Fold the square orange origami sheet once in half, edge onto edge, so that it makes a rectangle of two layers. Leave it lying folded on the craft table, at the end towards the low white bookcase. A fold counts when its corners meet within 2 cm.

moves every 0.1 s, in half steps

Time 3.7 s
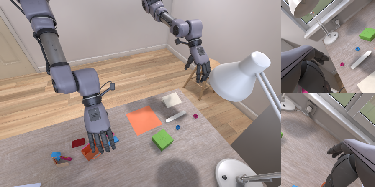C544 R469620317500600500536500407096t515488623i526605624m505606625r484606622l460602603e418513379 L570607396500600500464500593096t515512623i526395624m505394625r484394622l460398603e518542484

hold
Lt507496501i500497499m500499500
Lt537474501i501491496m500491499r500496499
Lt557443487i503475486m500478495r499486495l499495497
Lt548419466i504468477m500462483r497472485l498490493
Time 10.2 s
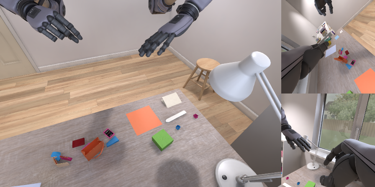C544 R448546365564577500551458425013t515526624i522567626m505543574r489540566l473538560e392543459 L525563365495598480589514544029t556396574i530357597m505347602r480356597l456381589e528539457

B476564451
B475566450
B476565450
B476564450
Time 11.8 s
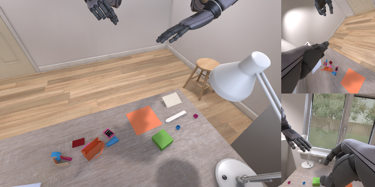C544 R473546411559577475518457411013t515526624i522567626m505543574r489540566l473538560e458543520 L544563381487598483599514506029t556396574i530357597m505347602r480356597l456381589e582539464

hold
hold
hold
hold
R500504500 L500504500
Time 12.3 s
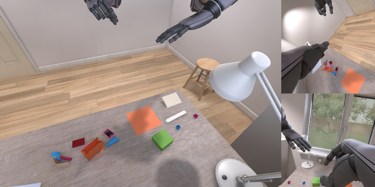C544 R473546411559577475518457411013t515526624i522567626m505543574r489540566l473538560e458543520 L544563381487598483599514506029t556396574i530357597m505347602r480356597l456381589e582539464

R500510500e500510500 L500510500e500510500
R500520500e500522500 L500520500e500520500
R500526500e500530500 L500526500e500530500
R500532500e500536500 L500532500e500536500
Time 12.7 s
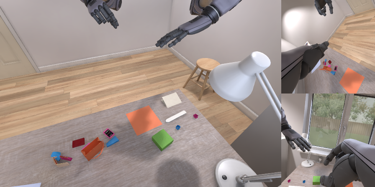C544 R473551411559577475518457411013t515526624i522567626m505543574r489540566l473538560e458547520 L544568381487598483599514506029t556396574i530357597m505347602r480356597l456381589e582542464

R500540500e500540500 L500540500e500540500
R500548500e502542501 L500548500e501542502
R500552500e502542501 L500552500e501542502
R500548500e502542501 L500548500e501542502
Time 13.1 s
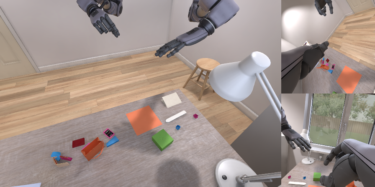C544 R473562411559577475518458411013t515526624i522567626m505543574r489540566l473538560e458556520 L544578381487598483599514506029t556396574i530357597m505347602r480356597l456381589e582551464

R500542500e500542500 L500542500e500542500
R500542500e500542500 L500544500e500544500
R500540500e500542500 L500540500e500542500
R500540500e500540500 L500538500e500540500
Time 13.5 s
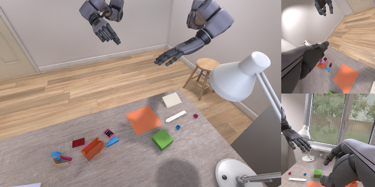C544 R473571411559577475518458411013t515526624i522567626m505543574r489540566l473538560e458565520 L544587381487598483599514506029t556396574i530357597m505347602r480356597l456381589e582560464

R500540500e500542500 L500538500e500542500
R500540500e500542500 L500542500e500542500
R500542500e500542500 L500544500e500542500
R500542500e500542500 L500544500e500542500
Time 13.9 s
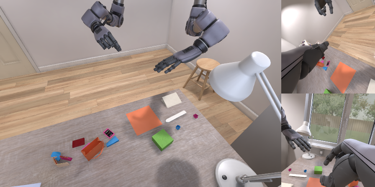C544 R473579411559577475518458411013t515526624i522567626m505543574r489540566l473538560e458574520 L544595381487598483599514506029t556396574i530357597m505347602r480356597l456381589e582569464

R500540500e500542500 L500540500e500542500
R500542500e500540500 L500540500e500542500
R500542500e500542500 L500542500e500542500
R500538500e500540500 L501538502e500540500
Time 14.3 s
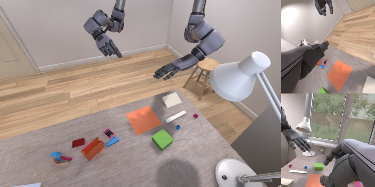C544 R473589411559577475518457411013t515526624i522567626m505543574r489540566l473538560e458583520 L544605381487598483599514506029t556396574i530357597m505347602r480356597l456381589e582579464

R500540500e500540500 L500540500e500540500
R500542500e500542500 L500542500e500542500
R500542500e500542500 L500542500e500542500
R500538500e498540501 L500538500e500540500
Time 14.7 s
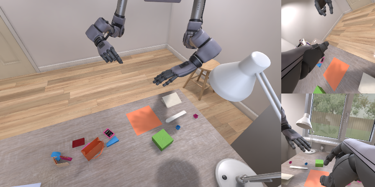C544 R473598411559577475518458411013t515526624i522567626m505543574r489540566l473538560e458592520 L544614381487598483599514506029t556396574i530357597m505347602r480356597l456381589e582588464

R500538500e500540500 L500540500e500540500
R500540500e500542500 L500540500e500542500
R500544500e500542500 L500542500e500542500
R500542500e500542500 L500542500e500542500
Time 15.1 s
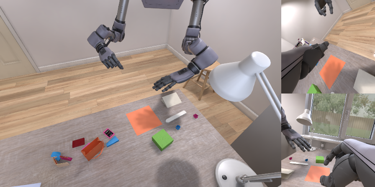C544 R473607411559577475518458411013t515526624i522567626m505543574r489540566l473538560e458601520 L544623381487598483599514506029t556396574i530357597m505347602r480356597l456381589e582597464

R500540500e500540500 L500540500e500540500
R500540500e500540500 L500540500e500540500
R500542500e500542500 L500542500e500542500
R500540500e500542500 L500542500e500542500
